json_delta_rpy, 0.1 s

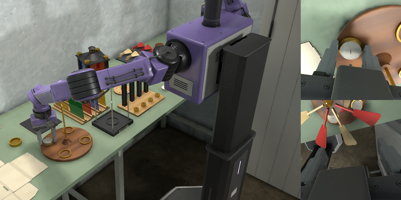R 330 -430 270, 0 0 -100, 0 -100 0, 94. L 432 524 37, 0 0 -100, -44 -90 0, 46. Base. Camera -627 1095 986, 55 -62 -55, -74 -67 2

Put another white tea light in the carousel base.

{"left": {"position": {"x": 0.0, "y": 0.1, "z": 19.6}}}
